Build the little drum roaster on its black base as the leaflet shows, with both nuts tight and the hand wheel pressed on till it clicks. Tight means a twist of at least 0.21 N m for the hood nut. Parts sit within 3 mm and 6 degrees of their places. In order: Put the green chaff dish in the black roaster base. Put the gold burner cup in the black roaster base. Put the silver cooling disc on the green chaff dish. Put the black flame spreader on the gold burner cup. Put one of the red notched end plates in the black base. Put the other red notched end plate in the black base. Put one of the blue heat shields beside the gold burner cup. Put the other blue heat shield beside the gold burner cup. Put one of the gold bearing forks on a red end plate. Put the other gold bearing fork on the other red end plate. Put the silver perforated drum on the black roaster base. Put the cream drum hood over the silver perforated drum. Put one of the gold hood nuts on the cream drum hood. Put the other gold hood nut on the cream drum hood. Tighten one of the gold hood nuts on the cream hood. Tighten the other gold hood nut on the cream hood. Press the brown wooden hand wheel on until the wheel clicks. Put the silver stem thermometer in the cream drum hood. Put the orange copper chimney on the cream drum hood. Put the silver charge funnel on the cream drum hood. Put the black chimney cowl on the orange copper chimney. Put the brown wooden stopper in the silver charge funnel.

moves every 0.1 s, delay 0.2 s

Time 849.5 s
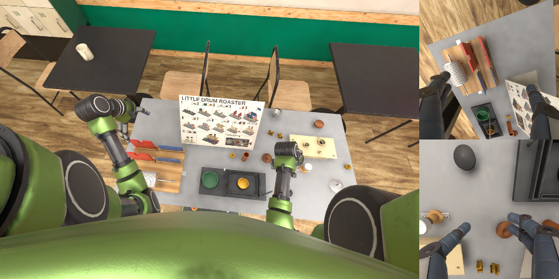C566 R597721309499600501400499502064t500459645i512540647m488540647e555655227 L422670337500600500547500588126t500575645i512426647m488426647e446656253

R569498492500523499500
R569498488499523499500
R568498484499522499500
R567498480499522499500
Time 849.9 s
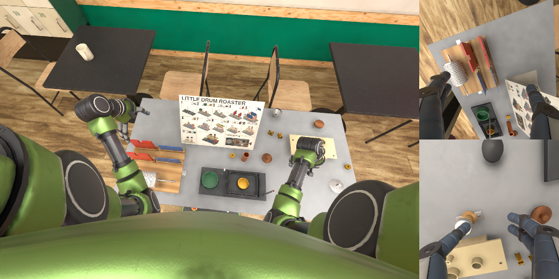C566 R619720309499600501404499527064t500459645i512540647m488540647e559656240 L422670336500600500547500588126t500575645i512426647m488426647e446656253

R566498476500522499500
R564498472500523499500
R563498469500523499500
R561499466499523499500
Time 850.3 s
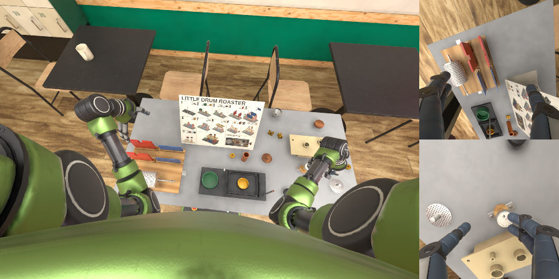C566 R642720304499600501413499550064t500459645i512540647m488540647e568655249 L422670336500600500547500588126t500575645i512426647m488426647e446656253

R558502465499522499500
R553507466499520500500
R538515474500514500500
R522519483500509499500
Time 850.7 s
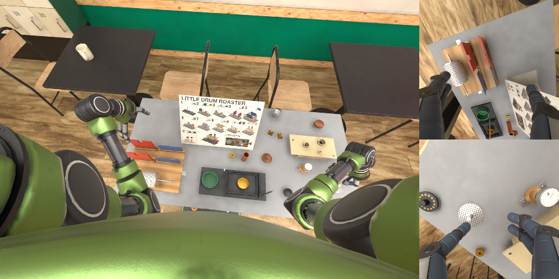C566 R662720294500600500429500571064t500459645i512540647m488540647e581652256 L422670336500600500547500588126t500575645i512426647m488426647e446656253

R509516491500504499500
hold
hold
hold
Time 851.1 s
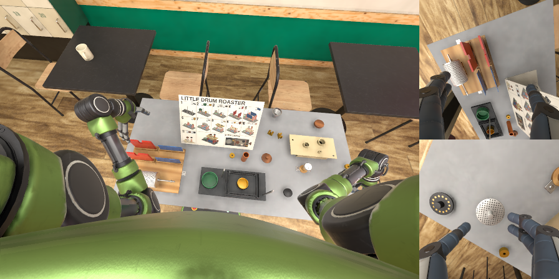C566 R672725287500600500439499579064t500459645i512540647m488540647e589649258 L422670336500600500547500588126t500575645i512426647m488426647e446656253

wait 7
R499499500
hold
hold
R499503500t500508500i500492500m500492500
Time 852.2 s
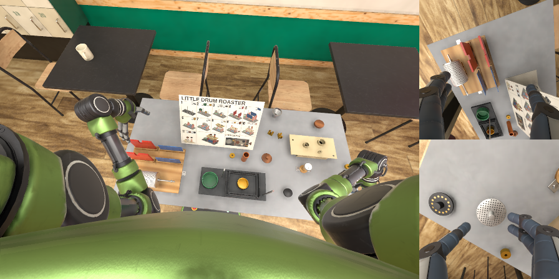C566 R672726287500600500439500579064t500459645i512540647m488540647e590649258 L422670336500600500547500588126t500575645i512426647m488426647e446656253

R498508501t500512500i500488500m500488500
R498515501t500512500i500488500m500488500
R498520500t500512500i500488500m500488500
R499520500t500504499i500497499m500497499
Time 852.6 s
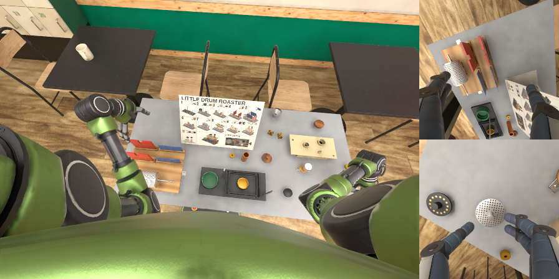C566 R672728288500600500439500579047t500467645i512532647m488532647e590649258 L422670336500600500547500588126t500575645i512426647m488426647e446656253

R499518499t500502500i500497500m500497500
R499513499500500500500t500502500i500498500m500498500
R499509499t500509498i500493498m500493498
Rt500501500i500499500m500499500
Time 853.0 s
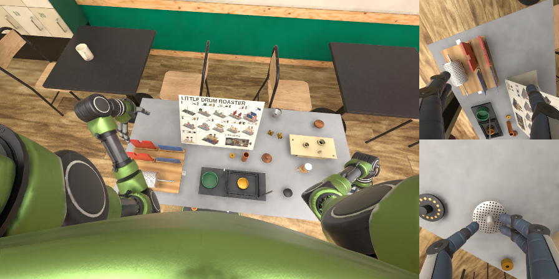C566 R672734288500600500439500579034t500474645i512525646m488525646e592647260 L422670336500600500547500588126t500575645i512426647m488426647e446656253

Rt500506499i500495499m500495499
Rt500498501i500501501m500501501
Rt500502500i500498500m500498500
Rt500497501i500502501m500502501
hold
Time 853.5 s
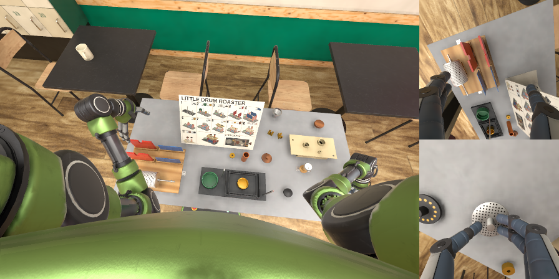C566 R672736288500600500439500579025t500479645i512521646m488521646e593647260 L422670336500600500547500588126t500575645i512426647m488426647e446656253

Rt500503501i500496501m500496501
Rm500495500
Ri500495500m500495500
Rt500505500i500494500m500494500
Rt500505500i500494500m500495500
Rt500505500i500494500m500494500
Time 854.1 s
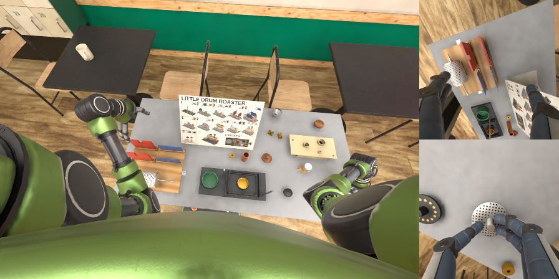C566 R672736288500600500439500579018t500482646i512517647m488517647e593647260 L422670336500600500547500588126t500575645i512426647m488426647e446656253

Rt500505500i500494500m500494500
Rt500505500i500494500m500494500
Rt500501500i500494500m500499500
Rt500503499i500498499m500497499
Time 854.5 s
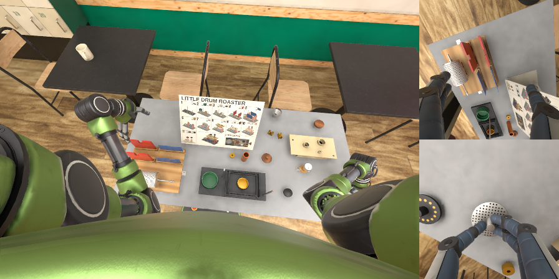C566 R672736288500600500439500579006t500488646i512510647m488511647e593647260 L422670336500600500547500588126t500575645i512426647m488426647e446656253

Rt500506497i500497497m500494497
Rt500507496i500496497
R499490500t500507497
R496473500500499500500m500494498
R485458503500495500500
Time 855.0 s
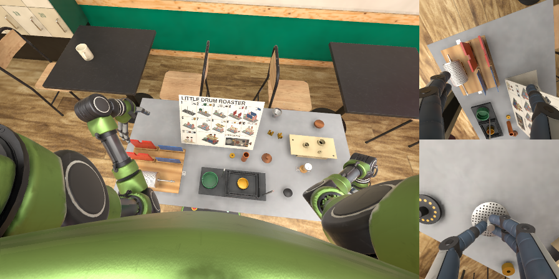C566 R672736288500600500439500579003t500489645i512508646m488510647e593647260 L422670336500600500547500588126t500575645i512426647m488426647e446656253

R468448507500490500500
R449450511500484500500i500495498m500493497
R434458514500479500500t500507497m500492497
R424468515500476500500t500508497i500494498m500491497
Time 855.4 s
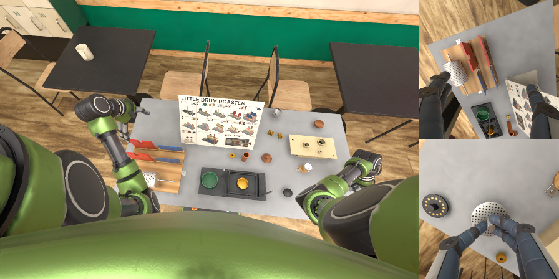C566 R668726289500600500436500577002t500489645i512508646m488510647e585650257 L422670336500600500547500588126t500575645i512426647m488426647e445656253

R419475515500475501500
R418478514500474501500
R417480512500474501500
R417480510500473501500
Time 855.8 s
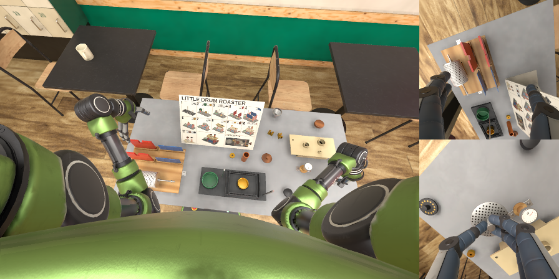C566 R646714294501600500419501558002t500490645i512508646m488510647e567655247 L422670336500600500547500588126t500575645i512426647m488426647e446656253

R417480509500473501500
R417480508500474501500
R417481507500474501500
R417481505501474501500
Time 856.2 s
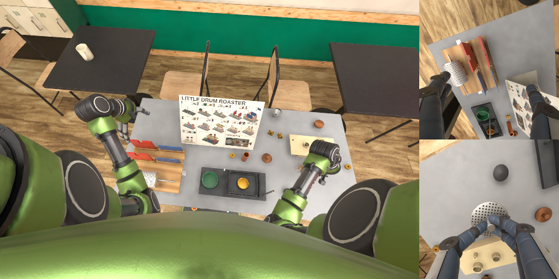C566 R619707297501600499405501532002t500490645i512507646m488509647e553656232 L422670336500600500547500588126t500575645i512426647m488426647e446656253

R417481504501473502500
R417481502500473502500
R417481500500474502500
R417481499500474502500
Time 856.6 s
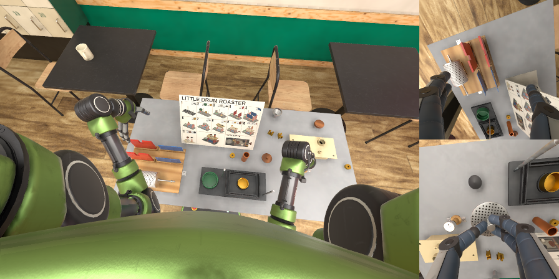C566 R592700299501600500400501503002t500490645i512507646m488509647e553653217 L422670337500600500547500588126t500575645i512426647m488426647e446656253

R417481498500474502500
R417481496500473501500
R417481495500473501500
R417481495500473502500
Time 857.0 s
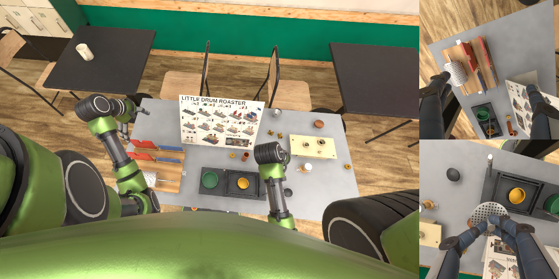C566 R564694300501600500404501473002t500490645i512507646m488509647e565652212 L422670337500600500547500588126t500575645i512426647m488426647e446656253

R416480495501473502500
R416481496502473503500
R415482496503472503500
R419491493502474503500
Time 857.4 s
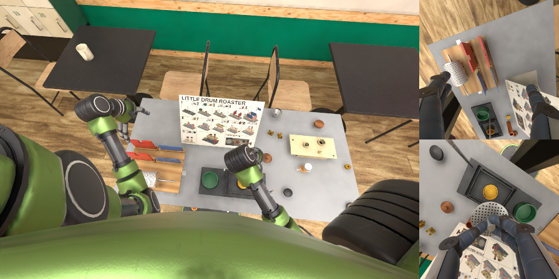C566 R537688298501600501416501446002t500490645i512507646m488509647e572653221 L422670337500600500547500588126t500575645i512426647m488426647e446656253

R425506487499476501500
R442529484497482500500i500495498m500491496
R465553487497490499500
R484570491
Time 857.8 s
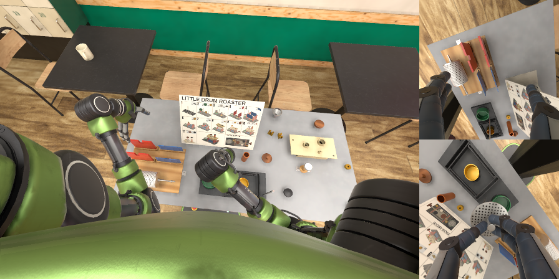C566 R511685296499600503436501424002t500490645i512507646m488509647e567656233 L422670337500600500547500588126t500575645i512426647m488426647e446656253

R496579495
R500573497
R501560498
R501541498
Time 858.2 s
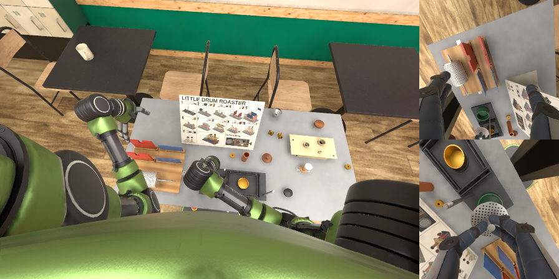C566 R502704293501600500442500418002t500490645i512507646m488509647e566656235 L422670337500600500547500588126t500575645i512426647m488426647e447656253

R501523498
hold
hold
R500500499
